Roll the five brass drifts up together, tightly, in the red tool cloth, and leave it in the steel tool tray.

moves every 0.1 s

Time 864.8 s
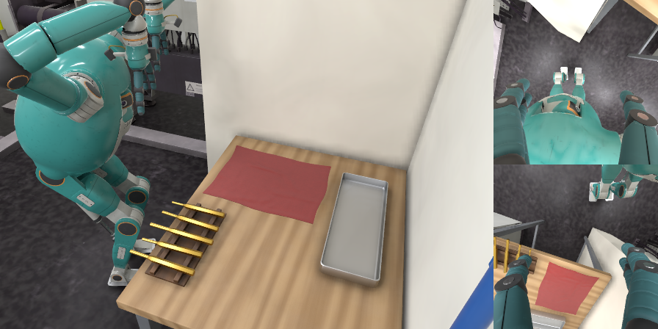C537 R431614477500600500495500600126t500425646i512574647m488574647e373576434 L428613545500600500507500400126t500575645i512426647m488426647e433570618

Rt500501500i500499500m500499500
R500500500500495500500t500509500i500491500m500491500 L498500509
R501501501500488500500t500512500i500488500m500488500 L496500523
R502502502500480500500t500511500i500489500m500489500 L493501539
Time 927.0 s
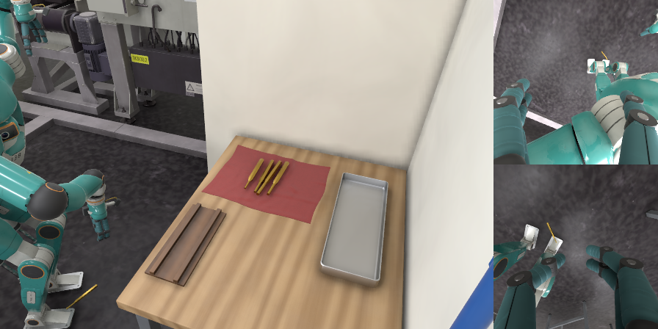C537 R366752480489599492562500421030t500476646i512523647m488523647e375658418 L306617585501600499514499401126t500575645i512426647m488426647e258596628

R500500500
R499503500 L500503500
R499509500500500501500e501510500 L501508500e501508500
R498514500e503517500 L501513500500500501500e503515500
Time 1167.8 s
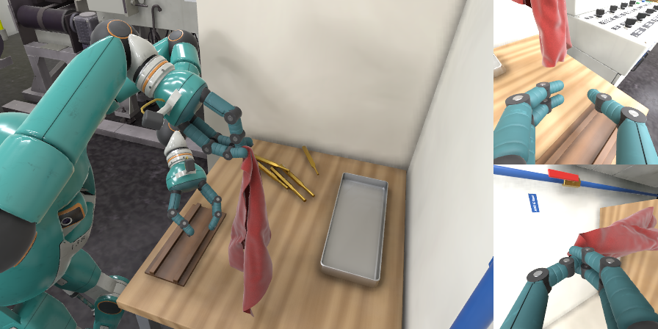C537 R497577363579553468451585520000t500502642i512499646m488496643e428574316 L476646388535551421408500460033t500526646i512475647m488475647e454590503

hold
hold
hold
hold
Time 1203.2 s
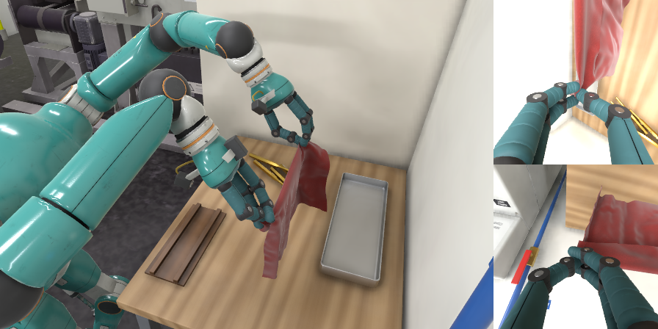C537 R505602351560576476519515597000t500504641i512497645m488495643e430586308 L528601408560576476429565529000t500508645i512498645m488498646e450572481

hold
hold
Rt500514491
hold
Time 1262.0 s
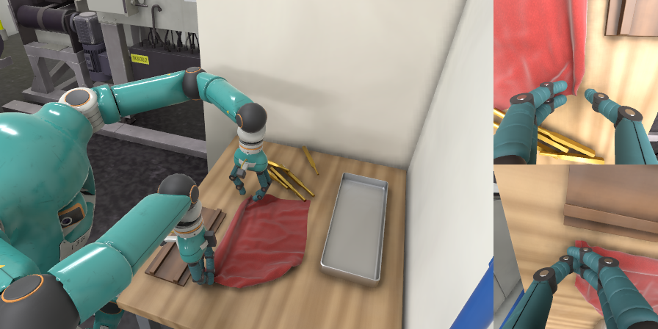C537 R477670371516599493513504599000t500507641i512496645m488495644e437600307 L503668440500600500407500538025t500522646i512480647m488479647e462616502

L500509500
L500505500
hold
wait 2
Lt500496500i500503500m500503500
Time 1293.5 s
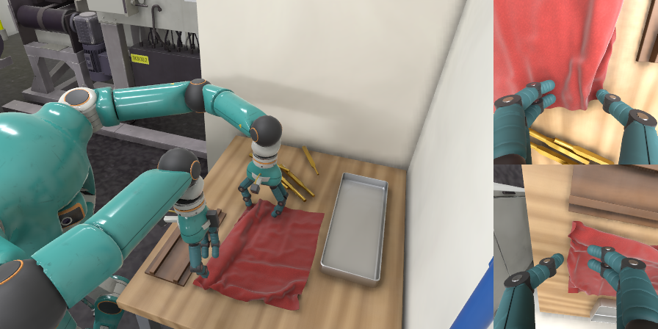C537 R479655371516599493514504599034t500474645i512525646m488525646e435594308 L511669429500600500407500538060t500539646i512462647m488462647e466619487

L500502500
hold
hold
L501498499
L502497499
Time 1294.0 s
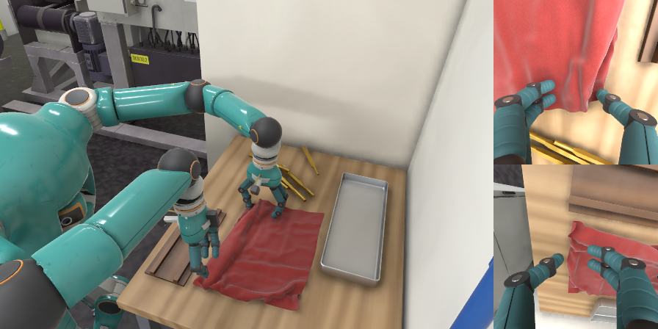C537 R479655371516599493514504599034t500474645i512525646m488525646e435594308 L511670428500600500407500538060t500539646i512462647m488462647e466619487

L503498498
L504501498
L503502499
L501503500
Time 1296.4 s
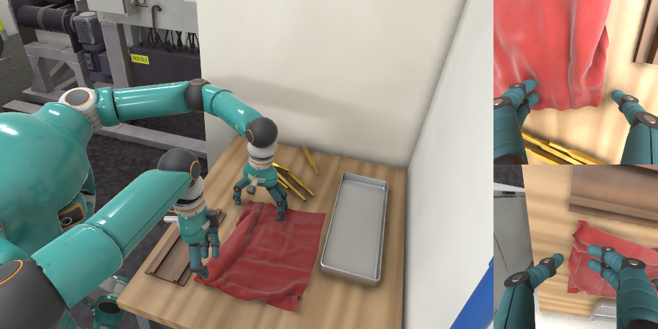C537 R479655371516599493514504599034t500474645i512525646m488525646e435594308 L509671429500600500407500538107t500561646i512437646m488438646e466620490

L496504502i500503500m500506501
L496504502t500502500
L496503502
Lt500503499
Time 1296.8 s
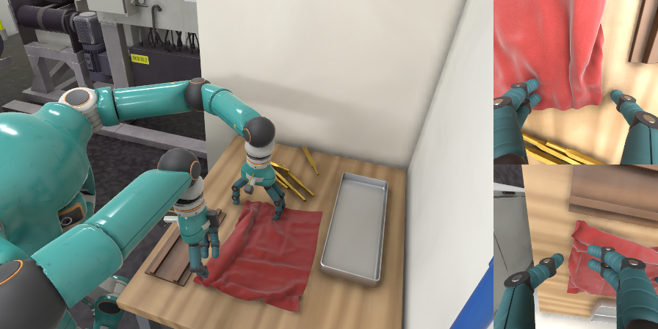C537 R479655371516599493514504599034t500474645i512525646m488525646e435594308 L508670430500600500407500538104t500560646i512439646m488439647e466620491

hold
L499503501t500502499i500500501m500504501
Lt500501500
hold
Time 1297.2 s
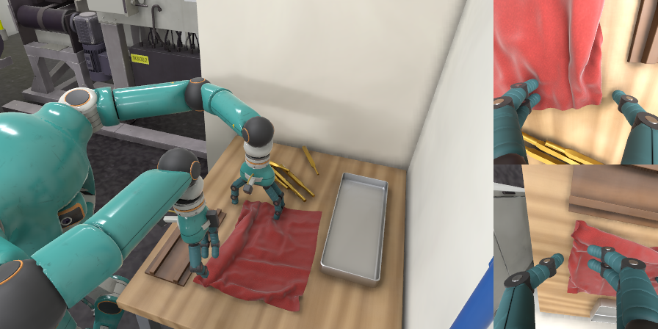C537 R479655371516599493514504599034t500474645i512525646m488525646e435594308 L507671430501600500407501538107t500563645i512438647m488439647e466620492

hold
Lt500499500m500503501
hold
L501503500i500500499m500502501
L503503499
L504503499
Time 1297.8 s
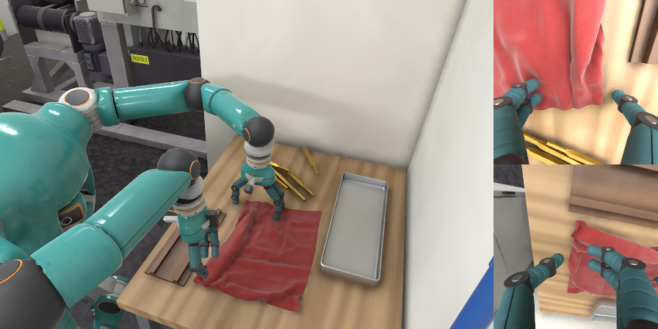C537 R478655371516599493514504599034t500474645i512525646m488525646e435594308 L508670430501600500407501538105t500562645i512439646m488441647e466620491

L505504499
L505504498m500499500
L504504499m500498500
L502500499
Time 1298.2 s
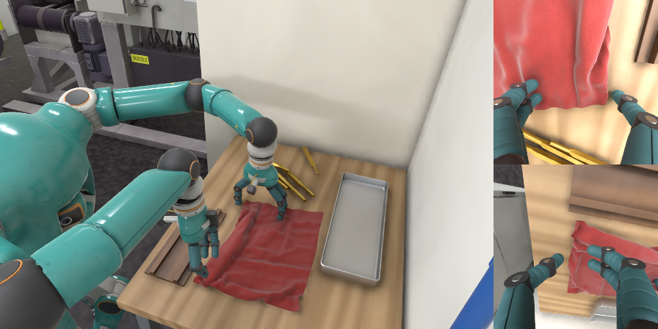C537 R478655371516599493514504599034t500474645i512525646m488525646e435594308 L509670429501600500407501538105t500562645i512439646m488441647e466620490

L501494500m500497500
L501485500500500501500
L500476500
L497469497
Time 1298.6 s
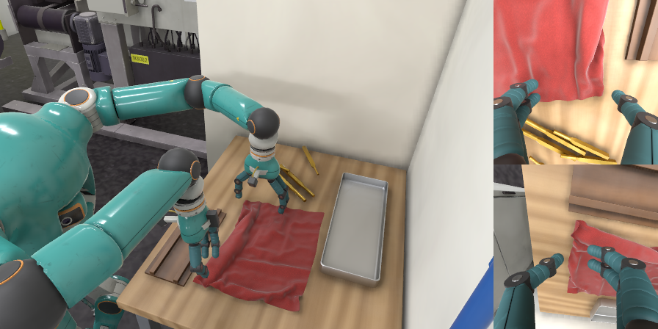C537 R479655371516599493514504599034t500474645i512525646m488525646e435594308 L509663429500600500407500538106t500562645i512439646m488439647e466617489

L493464493m500500499
L489463491
L486465491
L488474493e497482497
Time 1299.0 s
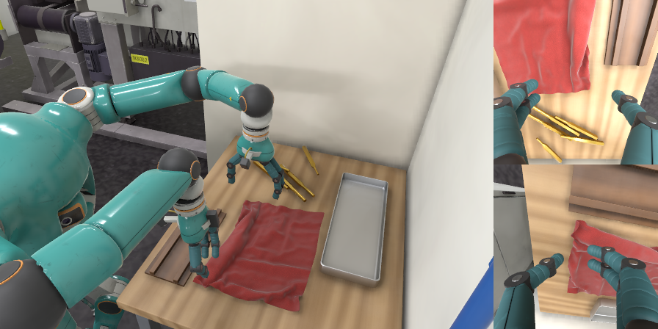C537 R479655371516599493514504599034t500474645i512525646m488525646e435594308 L505648426500600500407500538106t500562645i512439646m488439646e465609486

L494488497e498489499
Le499495500
hold
hold
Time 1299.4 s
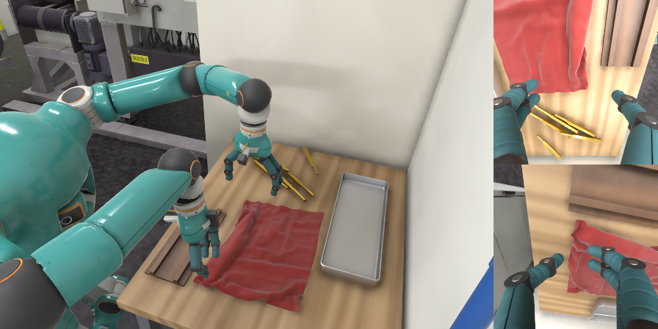C537 R479655371516599493514504599034t500474645i512525646m488525646e435593308 L504645425500600500407500538106t500562645i512439646m488439646e465605486

B499500505
B498500517
B496500535
B494500550
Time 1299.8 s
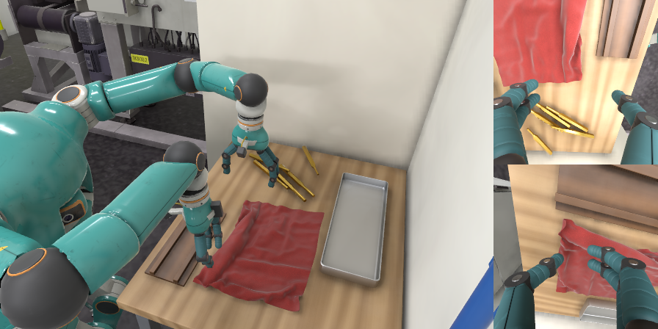C537 R481655380516599495507504600034t500474645i512525646m488525646e440594312 L501646436500600500405500531106t500562645i512439646m488439646e460605492

B493500559
B493499561
L500500499 B493499556
B494500546
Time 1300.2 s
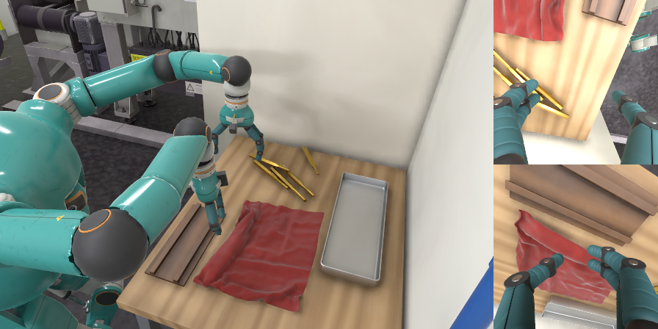C537 R482655402517599497489504599034t500474645i512525646m488525646e454594328 L492645460500600499401500513106t500562645i512439646m488439646e442605508

B496500532
B498500514
R501500499
hold
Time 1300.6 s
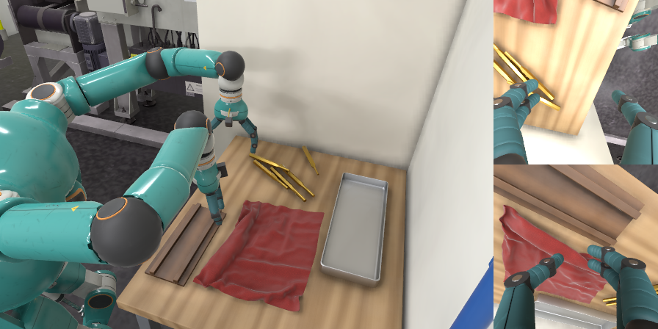C537 R482655407517599498485504599034t500474645i512525646m488525646e458594334 L490645466500600499400500509106t500562645i512439646m488439646e435605513

hold
hold
hold
L499499501
L498498503499498500500
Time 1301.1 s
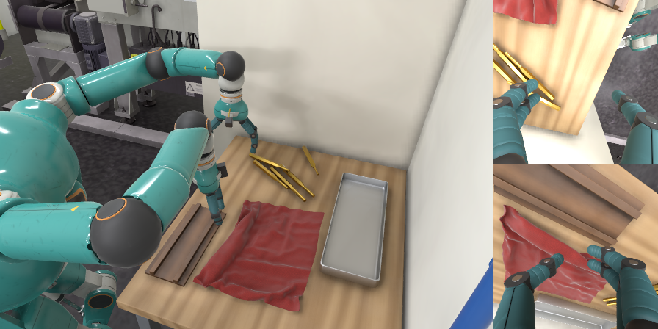C537 R482655407517599498485504599034t500474645i512525646m488525646e458593334 L490645466500600500400500509106t500562645i512439646m488439646e435605513

L495496507498495501500
L491493511496492501500
L488490516495490501500
L485488519495488502500
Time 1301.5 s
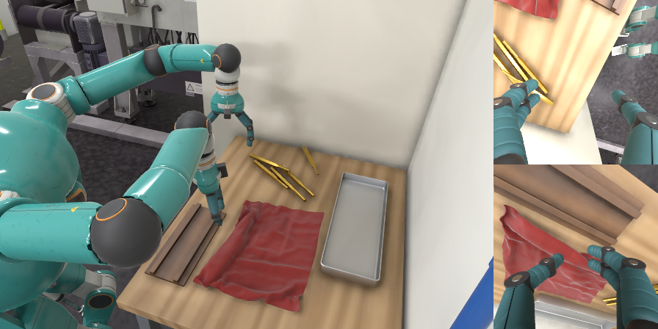C537 R482655407517599498485504599034t500474645i512525646m488525646e458594334 L486642470499600494400499498106t500562645i512439646m488439646e431605519

L481486522495486503500
L477483525494484503500
L472481528494482503500
L467481529494480503500e470499531
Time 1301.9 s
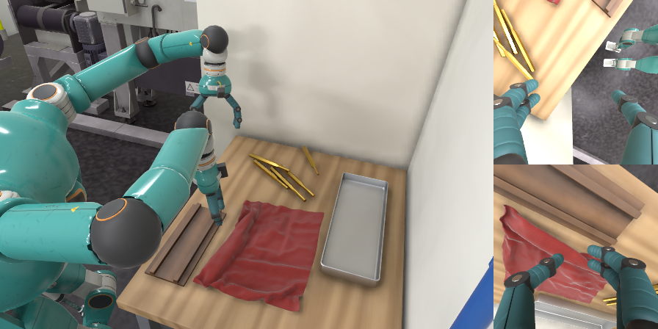C537 R482655407517599498485504599034t500474645i512525646m488525646e458594334 L476635481498599485404494474106t500562645i512439646m488439646e421603532

L463480530495479504500e465499531
L460480530496478505500e462499529
L455480529496477505500e457498528
L451482527497477505500e453495525
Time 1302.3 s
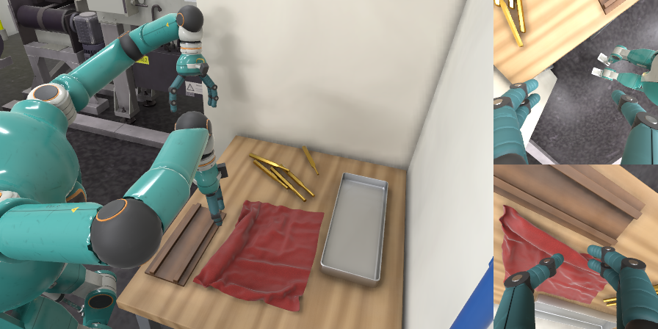C537 R482655407517599498485504599034t500474645i512525646m488525646e458594334 L461627492499598479416488448106t500562645i512439646m488439646e404603545

L448482525499477505500e451493521
L446485522500476506500e450494517
L446487518501476506500e448493513
L446491514503477506500e449492508
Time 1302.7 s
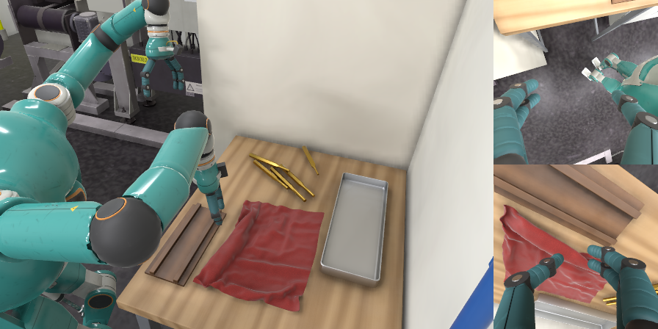C537 R482655407517599498485504599034t500474645i512525646m488525646e458593334 L437620503501597477441482421106t500562645i512439646m488439646e381600553

L446493511504477507500e450492504
L448495508505478507500e452492500
L451498505505478507500
L455499502506479506500
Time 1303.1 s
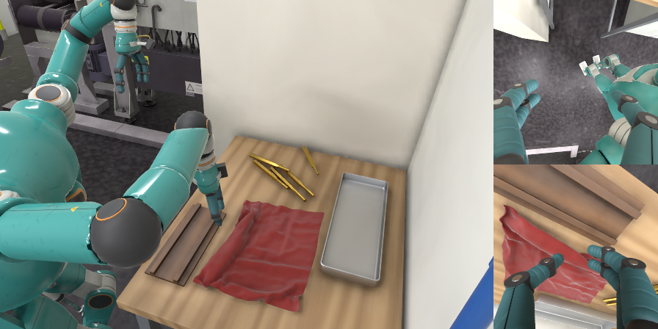C537 R482655407517599498485504599034t500474645i512525646m488525646e458594334 L411617508499599485478485404106t500562645i512439646m488439646e358596554

L459501500506481506500
L464502498506483506500e467492490
L469502497506484505500
L473503497505486504500
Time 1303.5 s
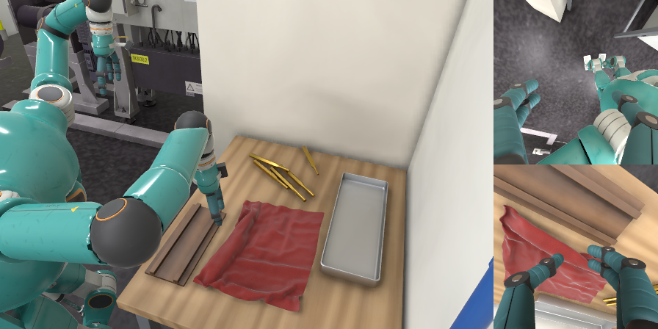C537 R482655407517599498485504599034t500474645i512525646m488525646e458594334 L394618507494600493507494400106t500562645i512439646m488439646e343593549

L479503498504490504500
L485502498503492503500
L490501498502494502500
L495501499
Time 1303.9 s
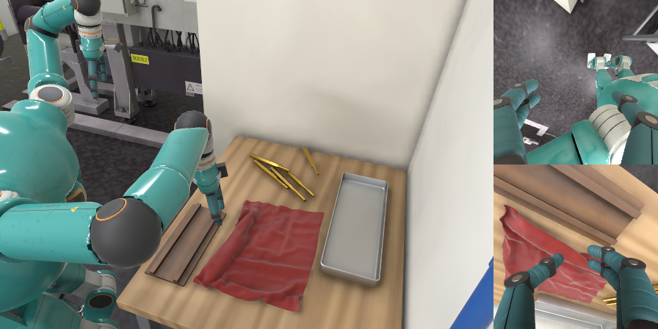C537 R482655407517599498485504599034t500474645i512525646m488525646e458594334 L387619506491600498520499402106t500562645i512439646m488439646e336592547

hold
hold
hold
B503502500
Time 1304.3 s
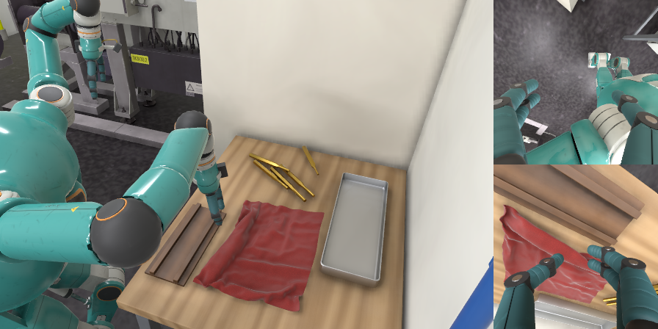C537 R482655407517599498485504599034t500474645i512525646m488525646e458594334 L386619506491600498521500402106t500562645i512439646m488439646e336592546

B508508501
B515514503
B521520504
B526526505
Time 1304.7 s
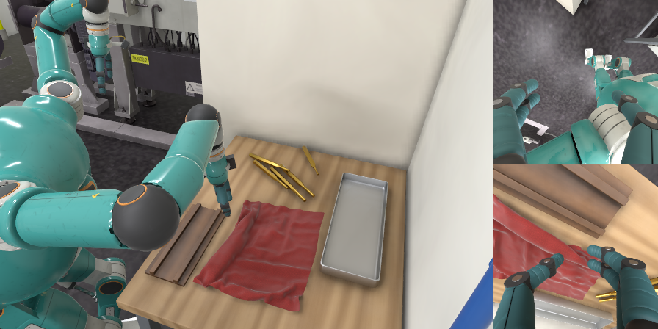C537 R487655416517599499484504599034t500474645i512525646m488525646e463594341 L391619515491600498521500402106t500562645i512439646m488439646e340591553

B530530506
L500500501 B534532506
B535533506
B536534507
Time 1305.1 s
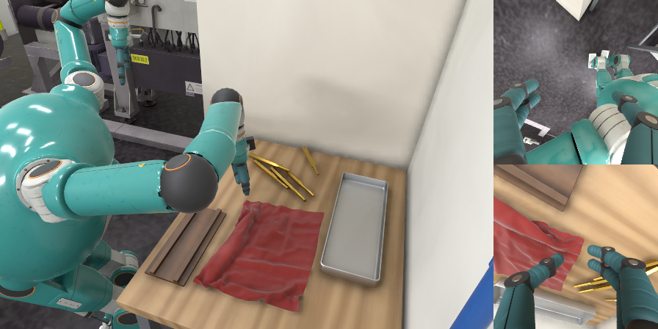C537 R499655436517599499482504598034t500474645i512525646m488525646e476594360 L401619533491600497523499403106t500562645i512439646m488439646e348592569

B535534507
B532532506
B528528505
B525524505
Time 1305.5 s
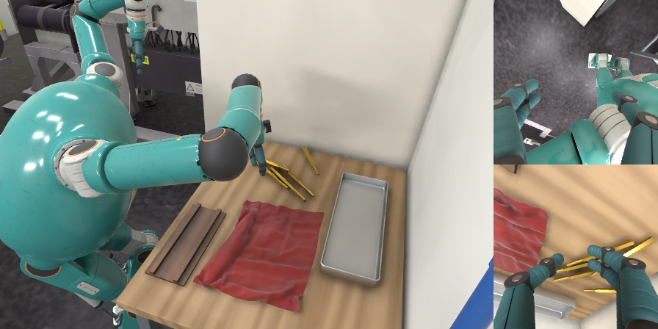C537 R508655453517599499480505598034t500474645i512525646m488525646e488594379 L409619549491600497525499403106t500562645i512439646m488439646e357592586

B520518504
B513512502
B506506501
hold
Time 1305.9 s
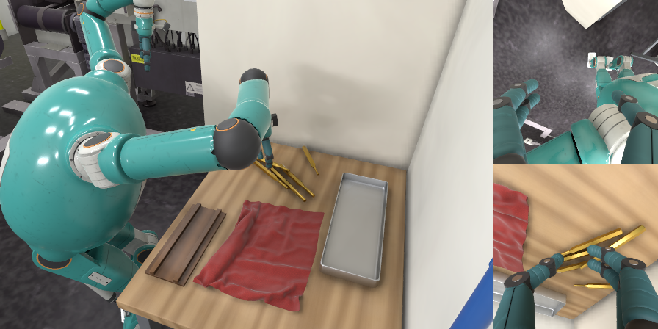C537 R513655462517599499480505598034t500474645i512525646m488525646e494594388 L413619556491600497526499403106t500562645i512439646m488439646e360592593

hold
hold
hold
hold
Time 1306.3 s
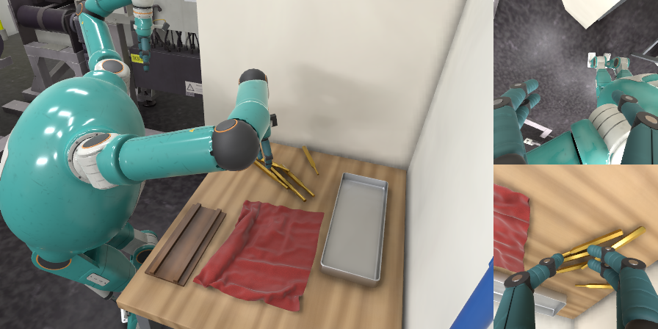C537 R513655461517599499480504598034t500474645i512525646m488525646e493594387 L413619556491600497526499403106t500562645i512439646m488439646e360591593

hold
hold
R501500502499492500500
R502501505499483501500
R502501507498477501500
